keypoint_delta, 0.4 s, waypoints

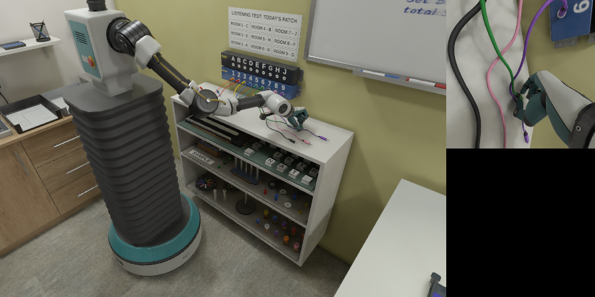R 348 686 1103, 57 81 -17, 37 -6 93, 6, tips 17 32 106, 18 62 108, 6 44 72, -10 39 63, -21 40 56. Base. Camera 1549, -2 58 81, 100 3 0

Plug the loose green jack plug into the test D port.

R498502499499500497502499505t501497501i500500500m500500501r500500502l500500502 B500500500
